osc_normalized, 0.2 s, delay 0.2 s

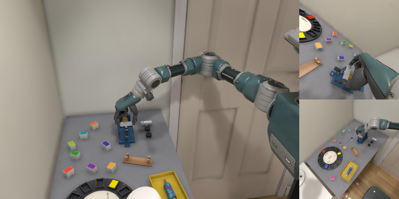R 587 -319 963, 0 0 -100, 100 2 0, 30, tips 15 16 124, 15 77 125, 7 45 63, -10 42 56, -22 42 51. Base. Camera 618 596 1610, -12 -85 -50, -99 14 1

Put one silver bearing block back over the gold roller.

[0.004, 0.000, -0.028, 0.000, 0.000, 0.000, 0.70, 0.000, 0.000, 0.000, 0.000, 0.000, 0.000, 0.000, 0.000, 0.000, 0.000, 0.000, 0.000, 0.000, 0.000, 0.000, 0.000, 0.000, 0.000]
